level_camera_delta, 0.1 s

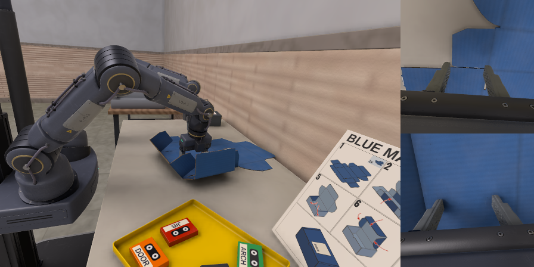R -8 381 780, -10 98 18, 88 0 47, 80. L -16 349 1008, 4 100 -4, 47 -5 -88, 55. Base. Camera 397, 2 32 95, 100 -6 0

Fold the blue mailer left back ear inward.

R499513499500500500500 L512524514498500501500 B500500500
